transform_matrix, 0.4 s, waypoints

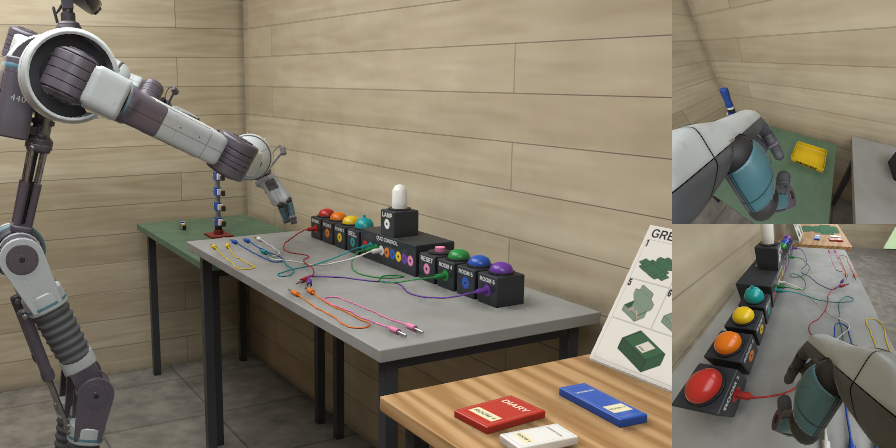R 771 147 77, 45 24 -86, -10 -94 -32, 10, tips 24 36 133, 26 80 135, 9 55 92. L 586 526 302, 31 -35 -88, -76 -65 0, 10, tips 25 -36 133, 26 -80 136, 8 -54 93. Base. Camera -347 -2400 553, 44 88 -17, 89 -45 -1
right matrix: 0.886 -0.103 0.453 0.771 -0.234 -0.941 0.244 0.147 0.401 -0.322 -0.858 0.077; gripper: 0.010; thumb: 0.024 0.036 0.133; index: 0.026 0.080 0.135; middle: 0.009 0.055 0.092
left matrix: 0.572 -0.761 0.306 0.586 -0.674 -0.649 -0.354 0.526 0.468 -0.004 -0.884 0.302; gripper: 0.010; thumb: 0.025 -0.036 0.133; index: 0.026 -0.080 0.136; middle: 0.008 -0.054 0.093
base: 0.000 0.000 0.000

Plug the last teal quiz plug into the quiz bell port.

right matrix: 0.876 0.339 0.342 0.726 0.219 -0.913 0.344 0.087 0.429 -0.226 -0.875 0.116; index: 0.025 0.080 0.135; middle: 0.009 0.055 0.093
left matrix: 0.572 -0.761 0.307 0.586 -0.674 -0.649 -0.353 0.526 0.468 -0.004 -0.884 0.302; thumb: 0.024 -0.036 0.133; index: 0.025 -0.080 0.136
